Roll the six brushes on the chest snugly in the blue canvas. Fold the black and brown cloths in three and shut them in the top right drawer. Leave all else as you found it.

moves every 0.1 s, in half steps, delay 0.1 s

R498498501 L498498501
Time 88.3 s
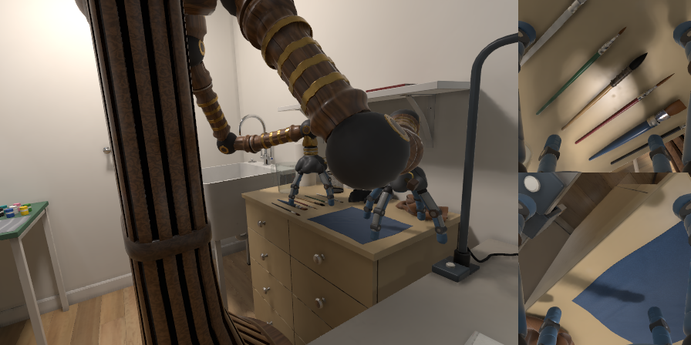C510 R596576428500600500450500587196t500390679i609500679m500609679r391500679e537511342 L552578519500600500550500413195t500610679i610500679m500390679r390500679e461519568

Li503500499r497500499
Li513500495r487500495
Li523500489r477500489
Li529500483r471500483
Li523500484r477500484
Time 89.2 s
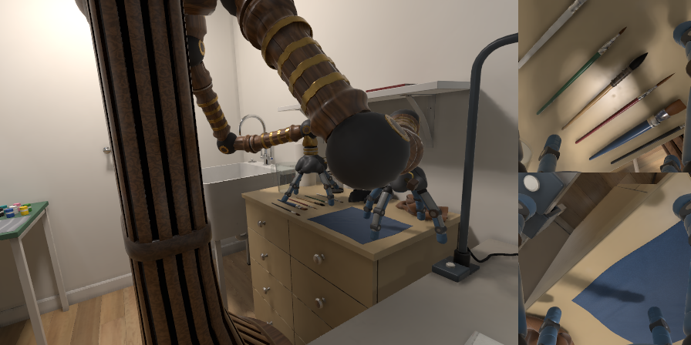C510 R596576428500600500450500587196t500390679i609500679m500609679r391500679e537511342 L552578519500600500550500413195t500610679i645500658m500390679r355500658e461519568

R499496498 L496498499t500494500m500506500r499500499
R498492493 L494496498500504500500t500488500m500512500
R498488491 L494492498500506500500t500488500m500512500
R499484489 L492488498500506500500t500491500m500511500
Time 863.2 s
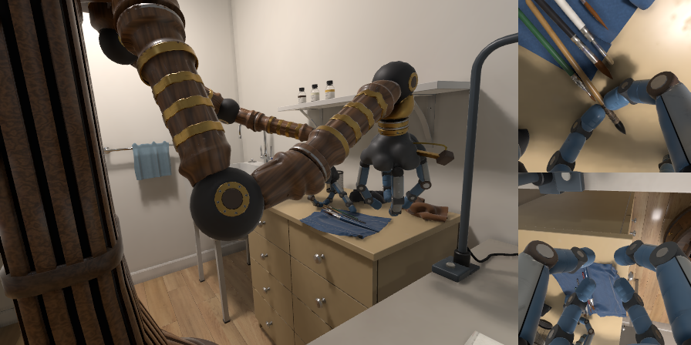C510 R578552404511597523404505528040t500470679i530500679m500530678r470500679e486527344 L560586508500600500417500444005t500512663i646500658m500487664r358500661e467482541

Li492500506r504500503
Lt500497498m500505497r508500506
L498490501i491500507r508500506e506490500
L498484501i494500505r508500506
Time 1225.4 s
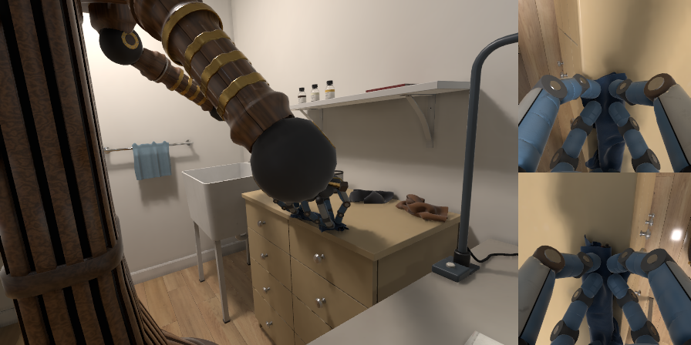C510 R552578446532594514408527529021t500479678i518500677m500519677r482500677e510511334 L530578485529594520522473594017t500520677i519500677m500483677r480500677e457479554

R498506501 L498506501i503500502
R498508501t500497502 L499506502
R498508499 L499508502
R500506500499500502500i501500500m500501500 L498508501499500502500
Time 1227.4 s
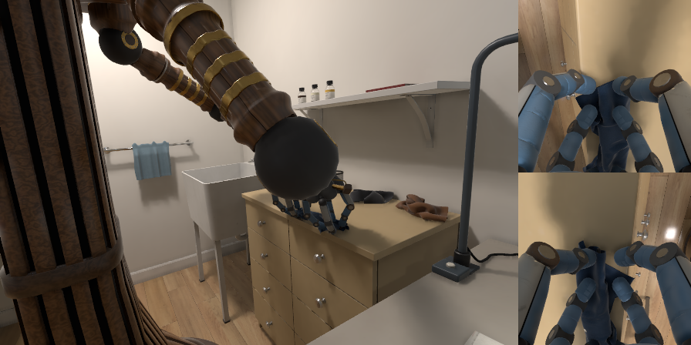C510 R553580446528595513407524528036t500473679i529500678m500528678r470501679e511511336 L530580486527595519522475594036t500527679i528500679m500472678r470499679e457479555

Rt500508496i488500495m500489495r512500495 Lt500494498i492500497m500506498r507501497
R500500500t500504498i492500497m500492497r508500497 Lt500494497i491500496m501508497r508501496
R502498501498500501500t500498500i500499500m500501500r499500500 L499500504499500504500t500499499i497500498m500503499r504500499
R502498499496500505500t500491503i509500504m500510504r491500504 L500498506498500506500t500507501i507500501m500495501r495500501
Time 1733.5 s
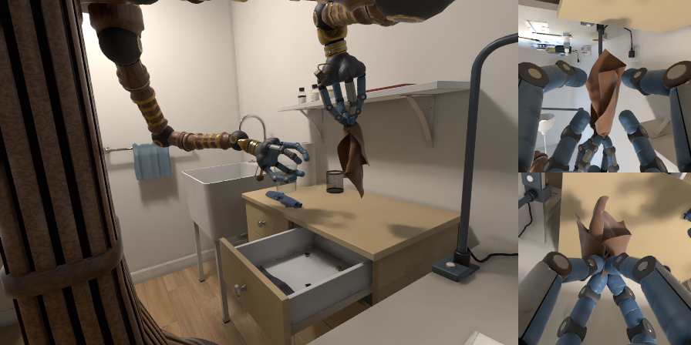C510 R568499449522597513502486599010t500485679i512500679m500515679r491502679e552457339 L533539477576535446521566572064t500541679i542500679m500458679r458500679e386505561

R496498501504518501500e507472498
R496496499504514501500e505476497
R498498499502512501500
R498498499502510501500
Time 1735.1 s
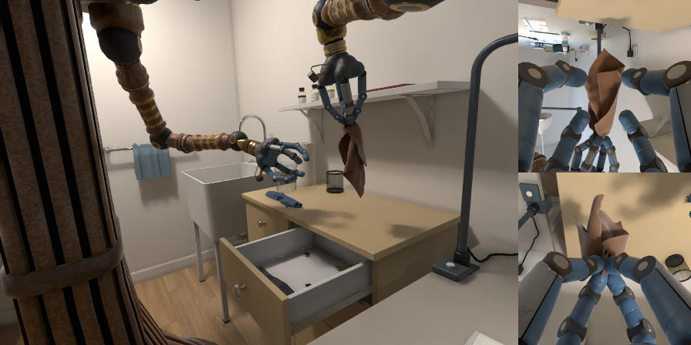C510 R568499449523597513516484597010t500485679i512500679m500515679r491502679e553454338 L533539476577534446520567572064t500541679i542500679m500458679r458500679e385507559

hold
hold
hold
hold
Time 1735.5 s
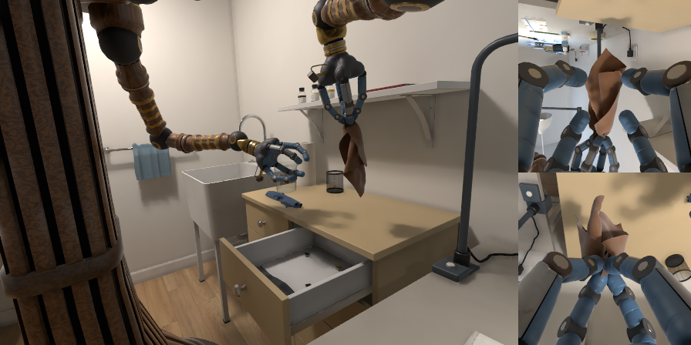C510 R568499449523597513516484597010t500485679i512500679m500515679r491502679e553454338 L533539476577534446520567572064t500541679i542500679m500458679r458500679e385507559

hold
hold
L504500501501502498500t500497500i498500500m500503500r503500500
L512500503499504498500t500491500i492500500m500508500r509500500
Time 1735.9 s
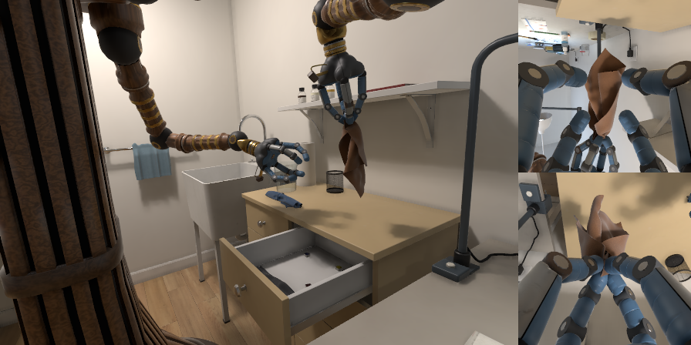C510 R567499449523597513516484597010t500485679i512500679m500515679r491502679e553454338 L533539477577534446521566572063t500541679i542500679m500458679r459500679e386506560

L520498504498506499500t500498500i499500500m500501500r502500500
L524498505498508499500t500496498i493500498m500507498r507500498
L526500503499510498500t500497500i498500500m500502500r503500500
L526500503499510498500i496500500m500504500r505500500
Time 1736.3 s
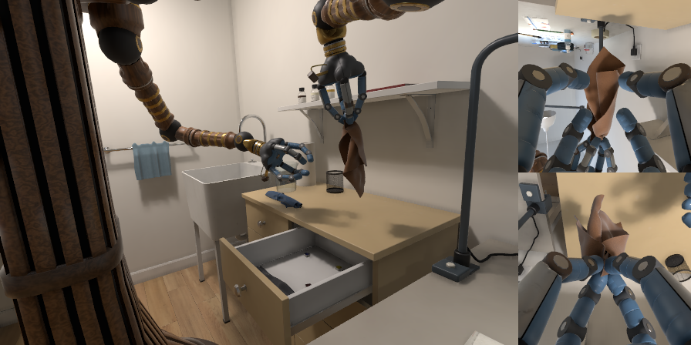C510 R568499449523597513516484597010t500485679i512500679m500515679r491502679e553454339 L540539477573532440527567569049t500534678i535500678m500465678r466500679e398494570

L524500503499508498500t500497501i497500501m500503501r503500501
L520500502498506499500t500498500i496500500m500504500e622370546
L518498501498506499500t500498499i498500499m500503499r503500499
L520496502499506498500t500493497i491500496m500509496r510500495
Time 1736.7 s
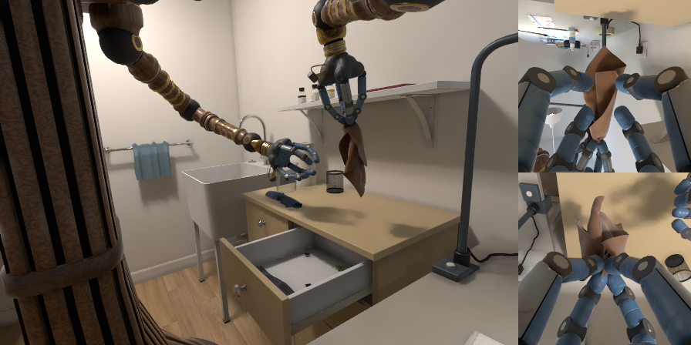C510 R568499449523597513516484597010t500485679i512500679m500515679r491502679e553453338 L544539478571531436530568567043t500531679i532500678m500468679r469500679e423468581

L519496499499506498500t500499500i499500500m500501500r501500500
L521498498499508498500t500498499i496500499m500504499r504500499
L530498496499512498500t500495498i492500497m500508497r508500497e602426472
L537500494499514498500t500502501i502500501m500498501r497500501e607428461
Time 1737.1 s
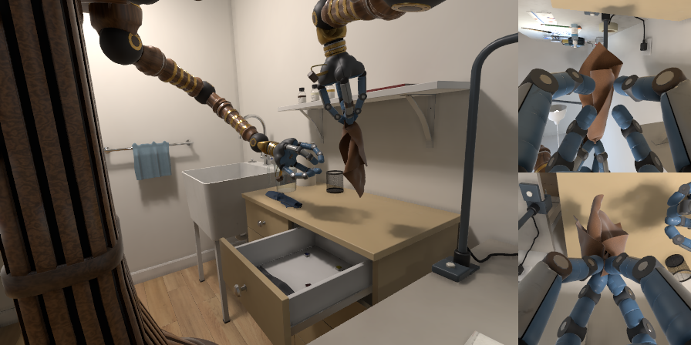C510 R567499449523597513516484597010t500485679i512500679m500515679r491502679e553453338 L550539478567529431536568563033t500527677i527500676m500474676r475500677e441452578

L540500493497516497500e590456456
L536500490497516497500i506500503m500493503r492500503e566480461
L531500488497514497500e550496465
L527498485497514495500i501500501e541508466
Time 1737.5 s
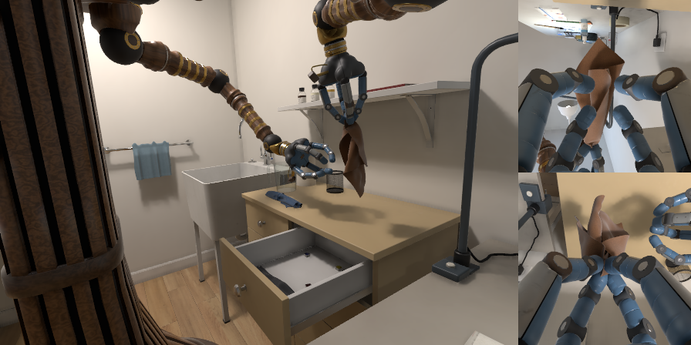C510 R568499449523597513516484597010t500485679i512500679m500515679r491502679e553454338 L559539475558525422546569556041t500530679i530500678m500470678r470500678e456446570

L525498485497514495500e537512467
L523502480499514498500e532518470
L519502477498512499500e524522474
L518502474498510499500e520526475
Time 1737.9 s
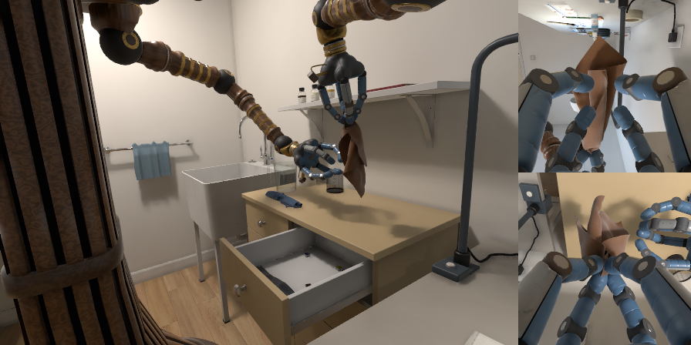C510 R568499449523597513516484597010t500485679i512500679m500515679r491502679e553454338 L564539470550523416552569550041t500531679i531500679m500469678r470500678e463449564

L518504474499508498500e519528472
L517506470499506498500e519530470
L517506472498506499500e522528469
L514506475
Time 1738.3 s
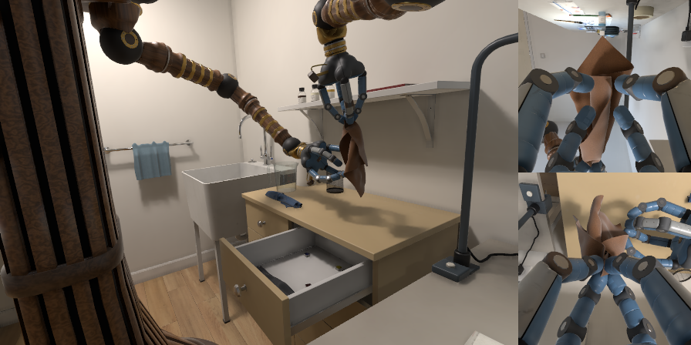C510 R568499449523597513516484597010t500485679i512500679m500515679r491502679e552453338 L568541464546521414555569546042t500531679i531500679m500469678r470500678e467454559

L513506479500504500500
L509504482500504500500
L506502485
L502500492501502498500
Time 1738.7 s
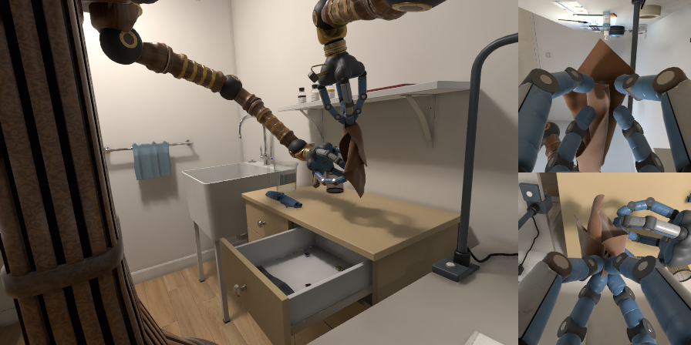C510 R568499449522597513516484597010t500485679i512500679m500515679r491502679e552453338 L571542460543521412556570545042t500531679i531500679m500469678r470500678e470456554

hold
hold
hold
hold
hold
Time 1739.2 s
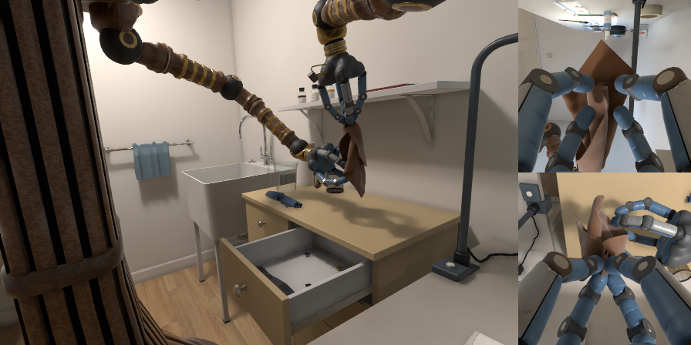C510 R568499449523597513516484597010t500485679i512500679m500515679r491502679e552453338 L571542460543521412557569544042t500531679i531500679m500469678r470500678e471456554

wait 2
Lt500496500i496500500m500504500r504500500
Lt500495500i495500500
Lt500495500i495500500m500504500r504500500
Lt500495500i495500500m500505500r504500500
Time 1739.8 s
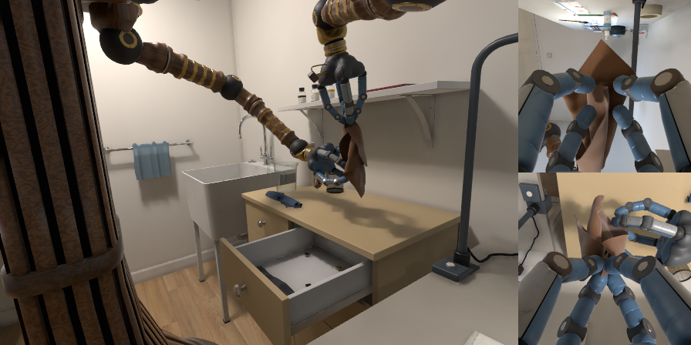C510 R568499449522597513516484597010t500485679i512500679m500515679r491502679e552453338 L571542460543521412557569544033t500526679i527500679m500473679r473500679e471456554

Lt500495500i495500500r504500500
Lt500495500i495500500m500505500r505500500
Lt500495500i494500500m500505500r505500500
Lt500495500i494500500m500505500r505500500
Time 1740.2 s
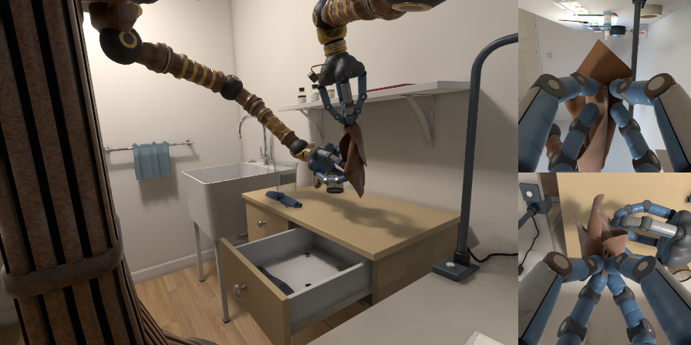C510 R568499449522597513516484597010t500485679i512500679m500515679r491502679e552453338 L571542460543521412557569544024t500521679i522500679m500477679r477500679e471456554

Lt500495500i494500500m500505500r505500500
Lt500495500i494500500m500505500r505500500
Lt500495500i494500500m500505500r505500500
Lt500495500i494500499m500505500r505500500
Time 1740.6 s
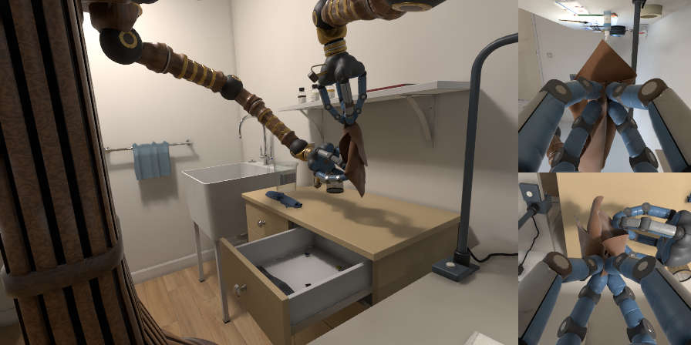C510 R568499449523597513516484597010t500485679i512500679m500515679r491502679e552453338 L571542460543521412557569544012t500514679i515500680m500483679r483500679e471456554

Lt500495500i493500499m500506500r506500500
Lt500494500i492501499m500506500r506500500
Lt500493499i491501499m500507499r507500499
Lt500492499i489502499m499509499r508500499
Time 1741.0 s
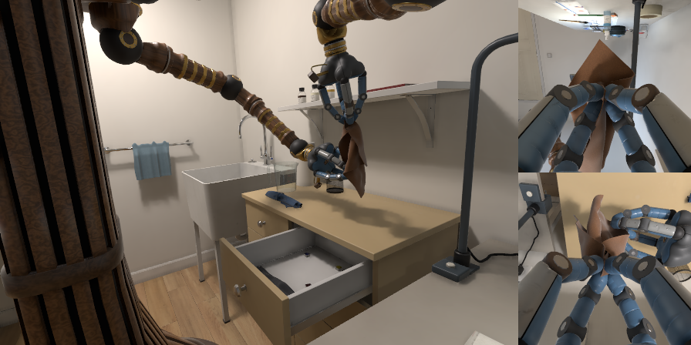C510 R568499449523597513516484597010t500485679i512500679m500515679r491502679e552453338 L571542460543521412557569544005t500511681i513498682m501486681r487500681e471456554

Lt500492499i494502497m499511500r510499500
Lt500496497m499512498r511499499
Lt500489495i486502494m499513493r512499493
Lt500485493i477502491m499521488r519499487
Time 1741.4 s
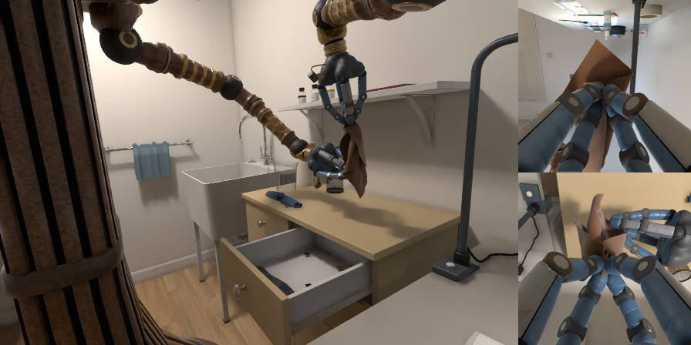C510 R568499449523597513516484597010t500485679i512500679m500515679r491502679e552453338 L571542460543521412557569544003t500510682i513498683m502487685r488502685e471456554

Lt500479490i471502486m498527483r525498482
Li471502484
Lt500480489
hold
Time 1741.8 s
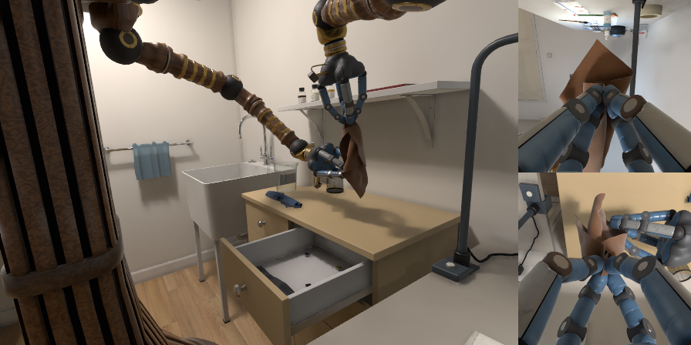C510 R568499449523597513516484597010t500485679i512500679m500515679r491502679e552453338 L571542460543521412557569544000t500508682i511498684m500488683r487501683e471456554

hold
hold
hold
hold
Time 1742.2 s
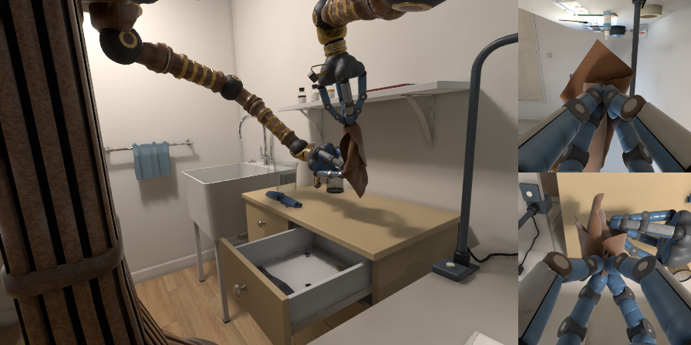C510 R568499449523597513516484597010t500485679i512500679m500515679r491502679e552453338 L571542460543521412557569544000t500508682i511498684m500488683r487501683e471456554

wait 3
L496498499e494518500
Le481534507
Le477540508
Le476540505
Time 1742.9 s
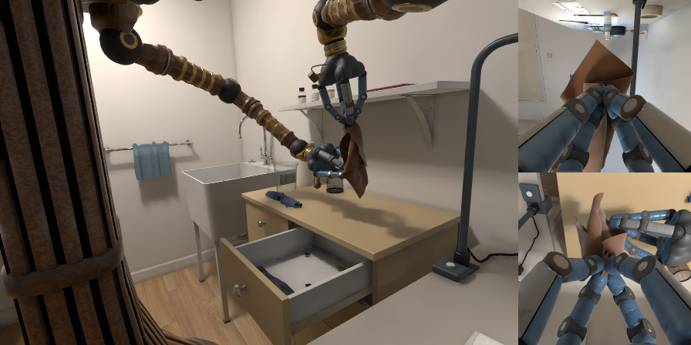C510 R568499449523597513516484597010t500485679i512500679m500515679r491502679e553454338 L571542459543521412557569544000t500508682i511497684m500488683r487501683e467461556

L498498501e477542501
Le477542500
Le480540498
Le480540496
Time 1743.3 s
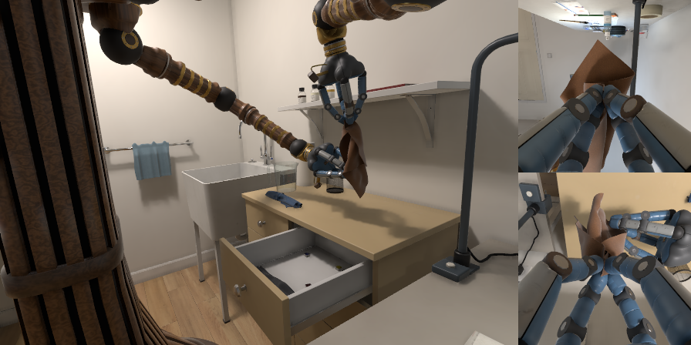C510 R568499449522597513516484597010t500485679i512500679m500515679r491502679e552454338 L571542460543521412557569544000t500508682i511498684m500488683r487501683e461470557

Le479540494
Le479540494
Le479540492
Le481540488
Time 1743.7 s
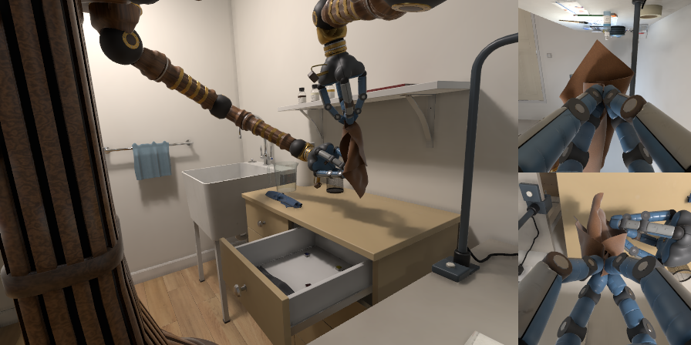C510 R568499449522597513516484597010t500485679i512500679m500515679r491502679e553454338 L571542460543521412557569544000t500508682i510498684m500488683r487501683e455478557

Le481540486
Le481540486
Le482540484
Le482540482
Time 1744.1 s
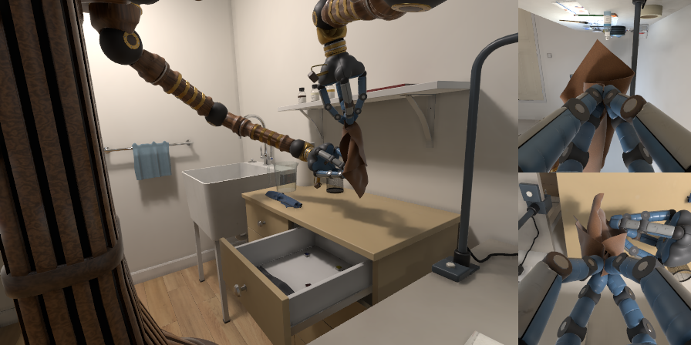C510 R568499449522597513516484597010t500485679i512500679m500515679r491502679e553454338 L571542460543521412557569544000t500508682i510498684m500488683r487501683e450486555

Le481542478
Le482542476
Le483542474
Le484542470
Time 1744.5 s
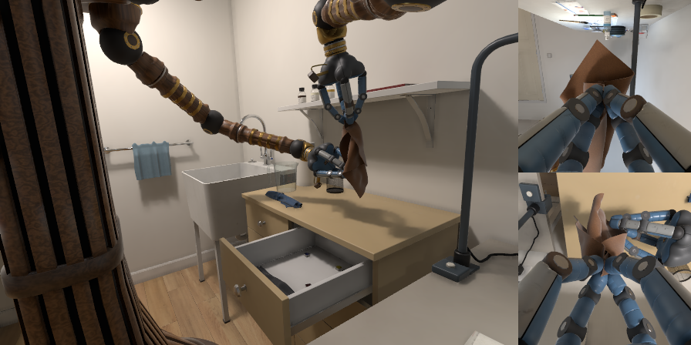C510 R568499449522597513516484597010t500485679i512500679m500515679r491502679e553454338 L571542460543521412557569544000t500508682i510498684m500488683r487501683e445495551

Le484542468
Le485540466
Le486540463
Le487540459
